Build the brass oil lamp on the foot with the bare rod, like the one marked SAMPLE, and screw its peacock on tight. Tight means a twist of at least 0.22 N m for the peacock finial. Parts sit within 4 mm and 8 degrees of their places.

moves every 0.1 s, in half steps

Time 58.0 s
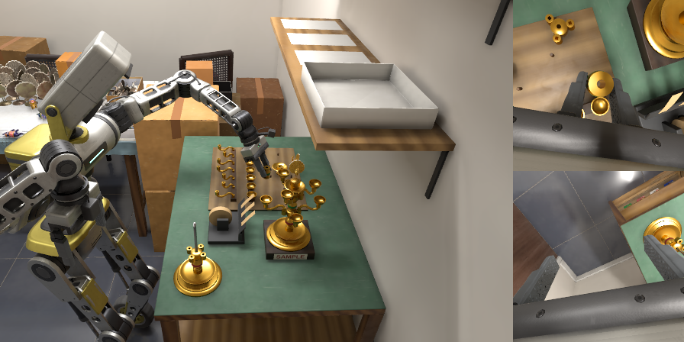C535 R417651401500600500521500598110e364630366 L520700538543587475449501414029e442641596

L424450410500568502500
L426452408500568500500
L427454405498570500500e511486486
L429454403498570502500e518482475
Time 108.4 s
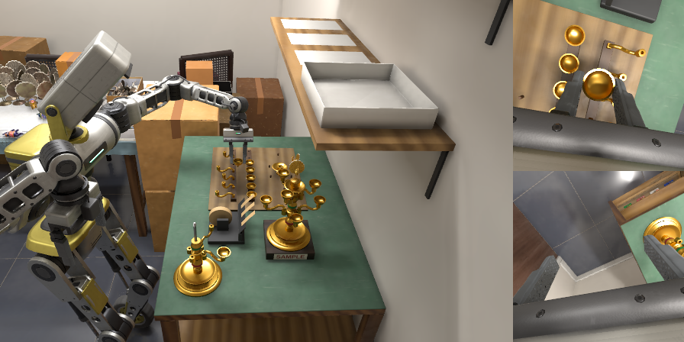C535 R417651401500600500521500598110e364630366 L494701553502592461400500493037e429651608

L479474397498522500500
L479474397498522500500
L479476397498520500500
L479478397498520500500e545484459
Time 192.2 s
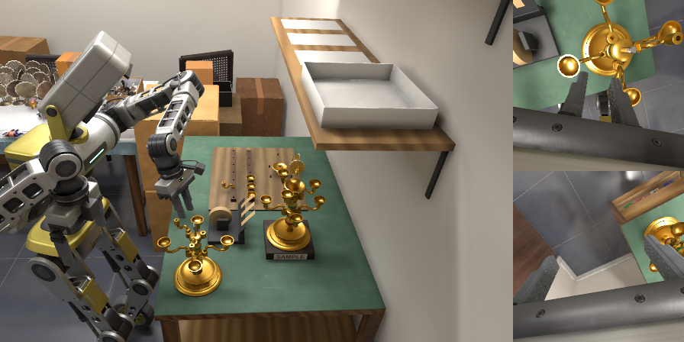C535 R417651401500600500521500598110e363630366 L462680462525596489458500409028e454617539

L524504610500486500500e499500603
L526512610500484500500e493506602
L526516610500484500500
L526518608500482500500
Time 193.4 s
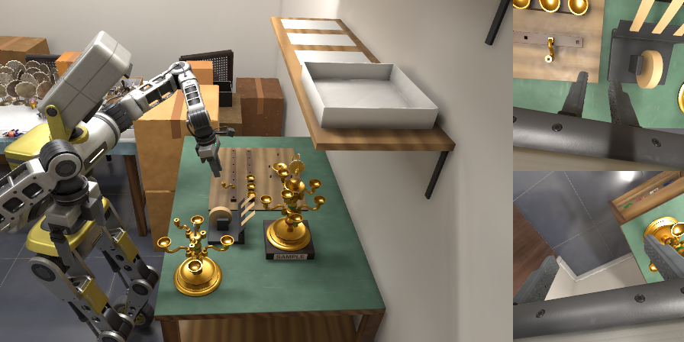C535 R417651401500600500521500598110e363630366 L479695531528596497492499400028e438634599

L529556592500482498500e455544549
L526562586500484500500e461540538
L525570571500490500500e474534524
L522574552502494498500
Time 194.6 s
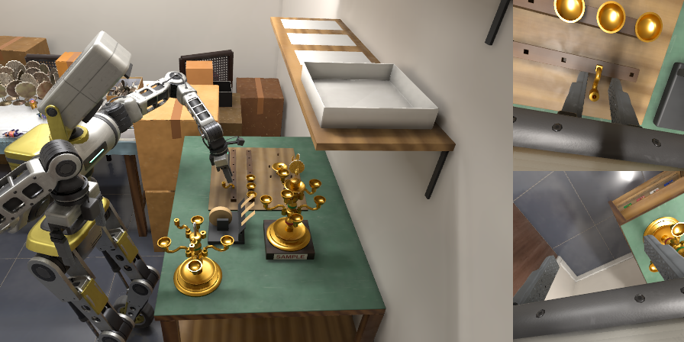C535 R417651401500600500521500598110e363630366 L488719552529596501505500400028e430647607

L506538499
L508548499
L506540499
L504526499
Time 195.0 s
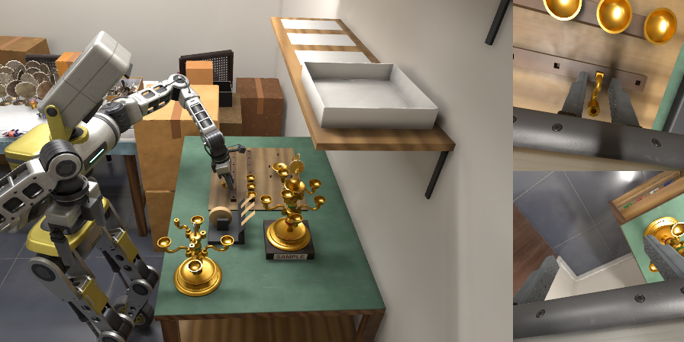C535 R417651401500600500521500598110e363630366 L489728552529596501505499400028e433649606

L502512500
L500504502
hold
hold
L500502500500500500472
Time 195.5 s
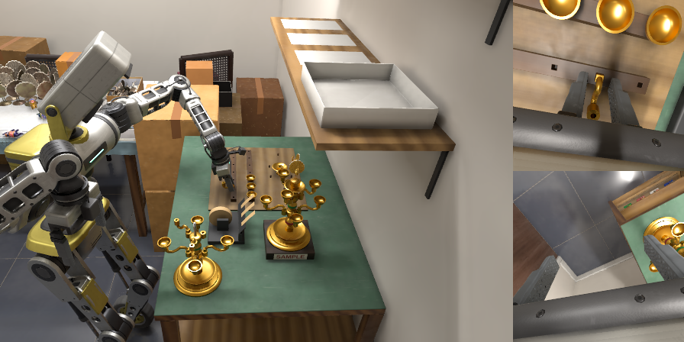C535 R417651401500600500521500598110e363630366 L489729552529596501505499400028e433649605

hold
hold
hold
hold
hold
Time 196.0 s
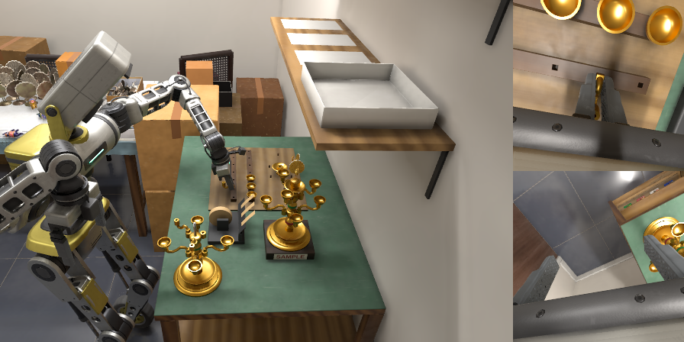C535 R417651401500600500521500598110e363630366 L489729552529596501505499400009e433649605

L500490500
L498474498
L498452486500504500500
L497438469500510500500e503476496
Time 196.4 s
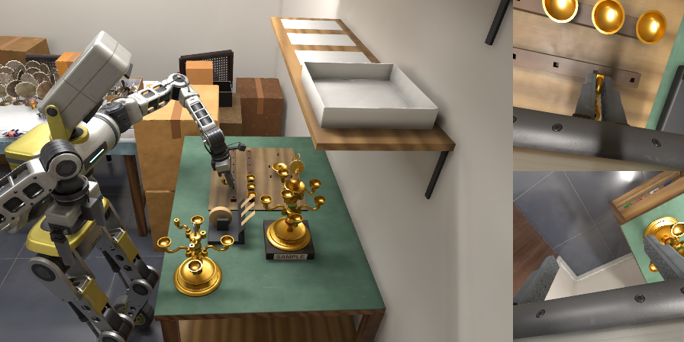C535 R417651401500600500521500598110e363630366 L489722550529596500503499400009e432648606

L494432442500532500500
L489434421500554500500
L489442411500566502500
L490450415500572502500
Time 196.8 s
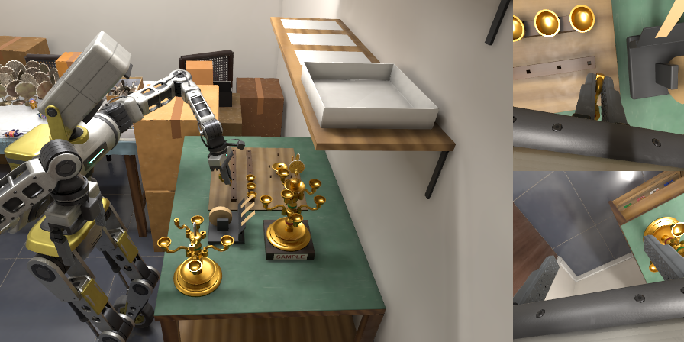C535 R417651401500600500521500598110e363630366 L487710536527596491470499405009e436643602

L490454415500576500500
L490458415500576500500e533472463
L488460415500574500500
L488460415500574500500
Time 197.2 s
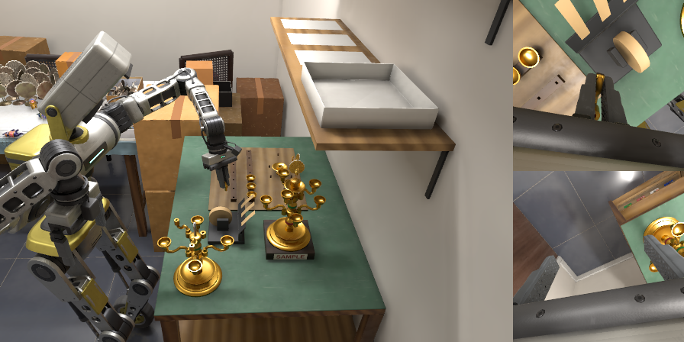C535 R417651401500600500521500598110e363630366 L484700516516596477420500440009e443637594

L488462415500576502500
L488462413500576500500
L488464413500576500500
L488466413500576500500
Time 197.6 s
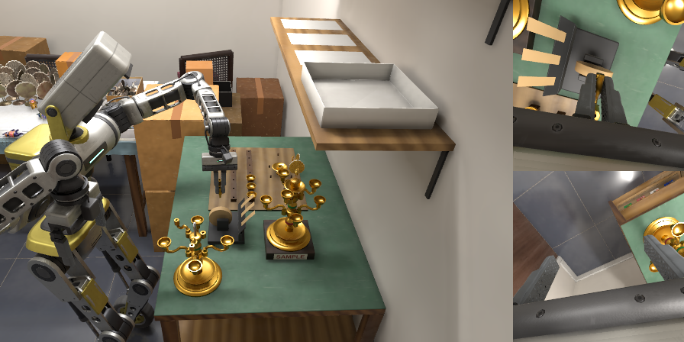C535 R417651401500600500521500598110e363630366 L481692497501596473400499493009e452635581

L489466411500574500500
L489468411500574498500e532488408
L489470411500576498500
L489470411500576498500
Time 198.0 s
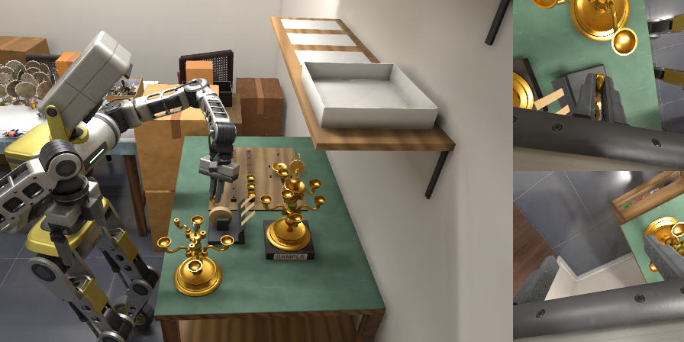C535 R417651401500600500521500598110e363630366 L479685478487596477412499547009e460633561

L487474409500574498500
L488476405500572498500
L488484403500558500500
L487496409500542500500
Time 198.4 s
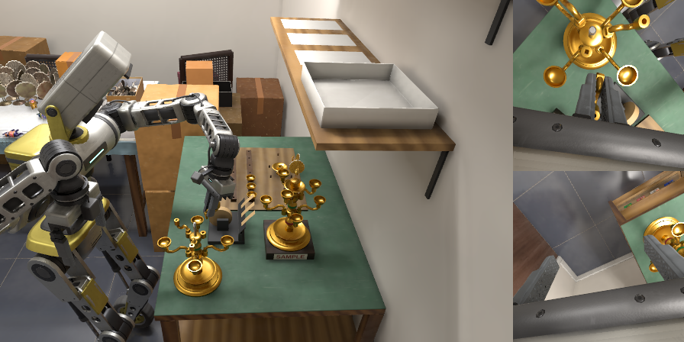C535 R417651401500600500521500598110e363630366 L476681457477596486443499582009e461634534

L492512438500522498500
L497520471498508498500
L501516494
hold
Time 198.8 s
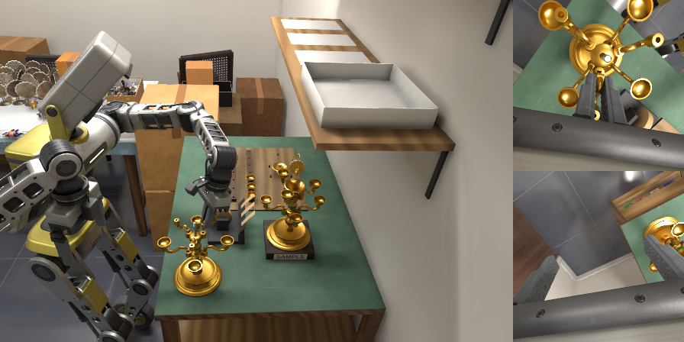C535 R417651401500600500521500598110e363630366 L475684451477596487449500586009e459637524

L502500500
hold
L500500500
L498504500
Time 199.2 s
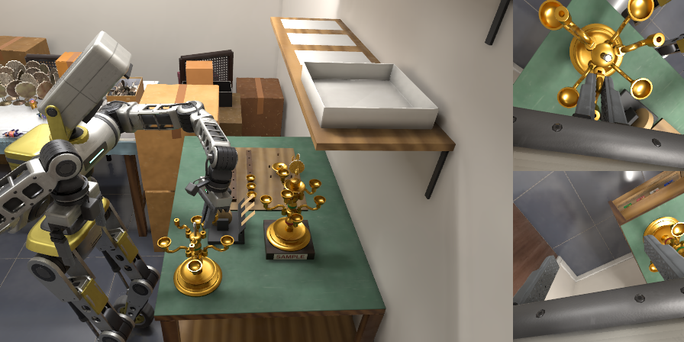C535 R417651401500600500521500598110e363630366 L475684451477596487449500586009e459637524

L496508499
L498512500
L498512500502500500500
L500510500
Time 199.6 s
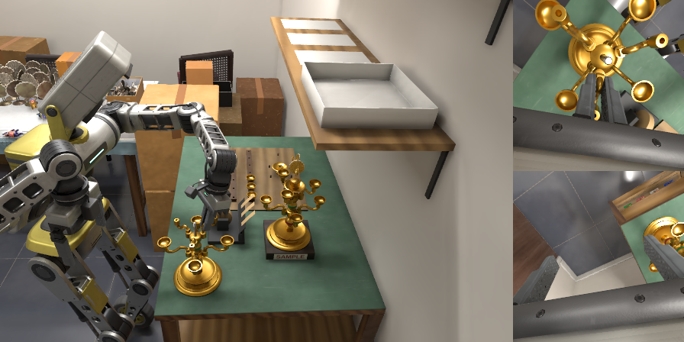C535 R417651401500600500521500598110e363630366 L475686451477596487449499586009e459638524

L500510500
L500512500
L500512500
L500510500
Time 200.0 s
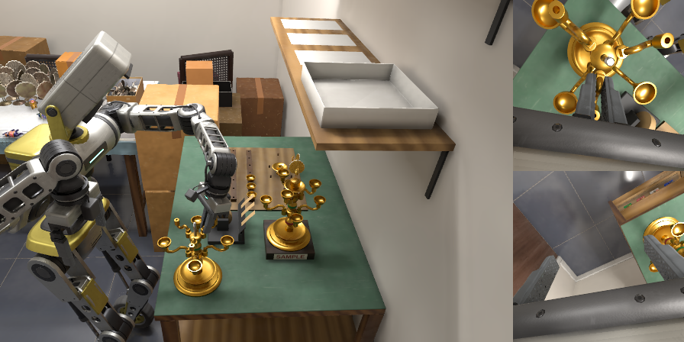C535 R417651401500600500521500598110e363630366 L475688451477597488449499586009e459639524

L500508500
hold
L500502500
hold
hold
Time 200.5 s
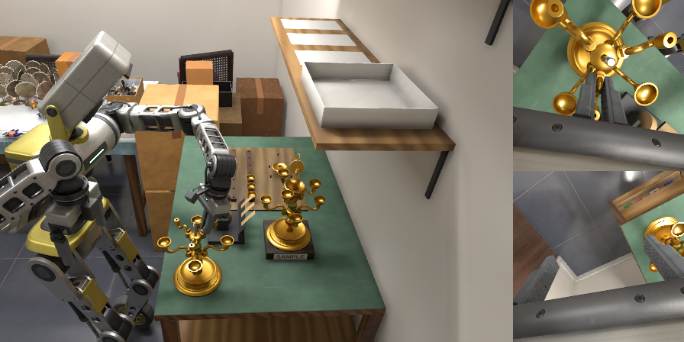C535 R417651401500600500521500598110e363630366 L475690451477597487449499586009e459640524

L500500502500496500500
L498500502500490500500
L498500502500488500500
L497500504500490500500
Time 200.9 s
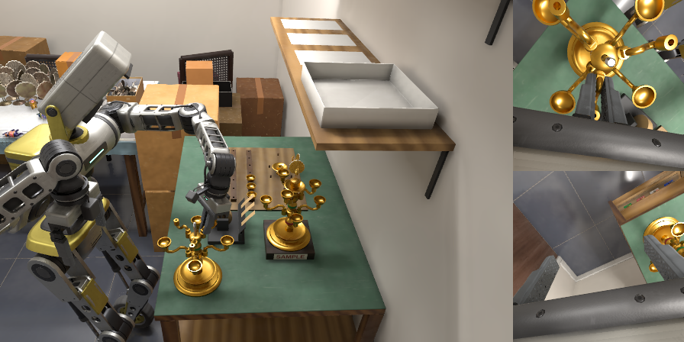C535 R417651401500600500521500598110e363630366 L474690451478597486443499582009e460639526

L500500502500494500500
hold
L500500500
hold
L500500500500500500513
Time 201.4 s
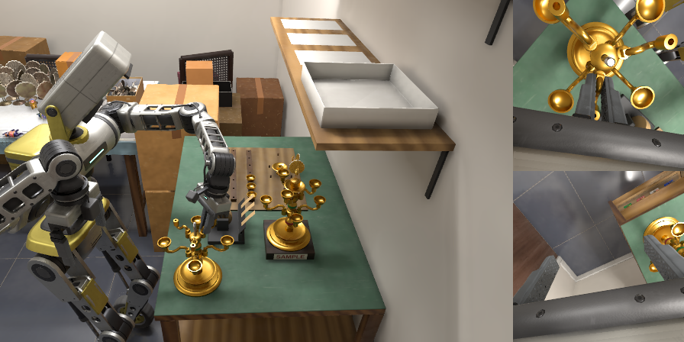C535 R417651401500600500521500598110e363630366 L474690452478597485441499581009e460639527

hold
hold
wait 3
L502488502
L507472505
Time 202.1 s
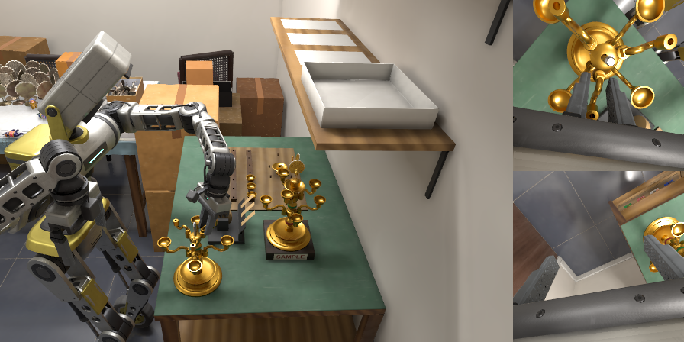C535 R417651401500600500521500598110e363630366 L474689452478597486441499581022e460639527

L517450519500498500500
L526438537500494500540
L538446565498482500540e505468558
L544466587498470502540e506476584
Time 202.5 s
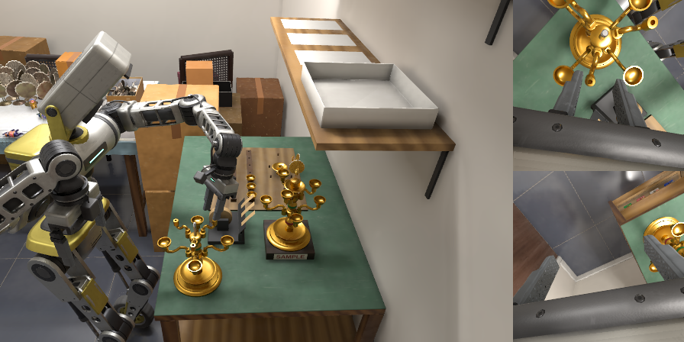C535 R417651401500600500521500598110e363630366 L479679457479596484439499579040e460633533

L548484599497458504527
L548498601497450504500
L546506603498444502500
L544512603498442502500
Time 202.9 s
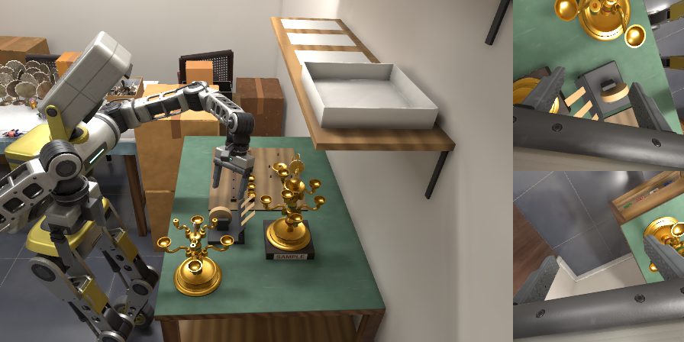C535 R417651401500600500521500598110e363630366 L489676479484596476416500555082e460632556

L543516605496442501500
L545520605496442501500
L546522603496442501500
L546524603498442502500e467508574
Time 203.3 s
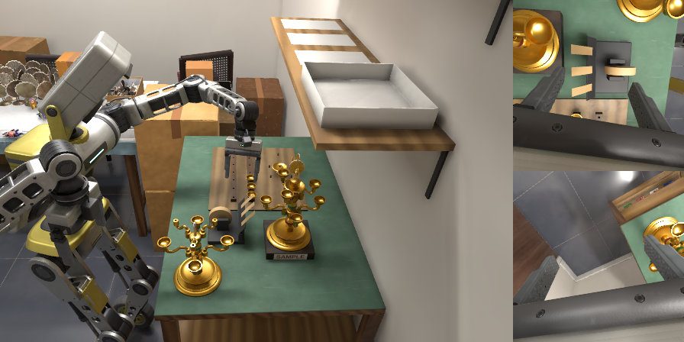C535 R417651401500600500521500598110e363630366 L499679501495595468401500514082e455636576

L544526603498442500500
L544526603496442499500
L544530603496440499500
L545532605496440497500
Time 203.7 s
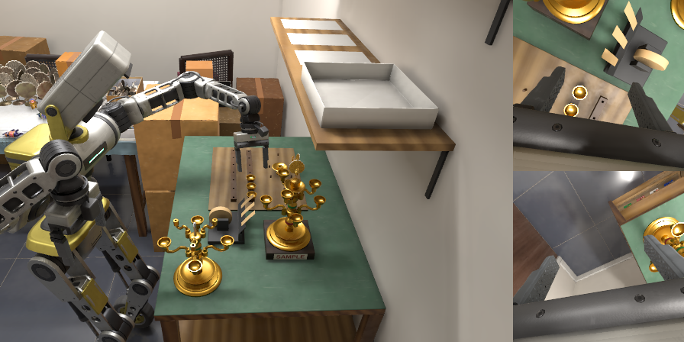C535 R417651401500600500521500598110e363630366 L508685523510594466405499470082e447639590

L545534605496440497500
L543536605496440497500
L544538603499440496500e475510528
L546538603499438496500
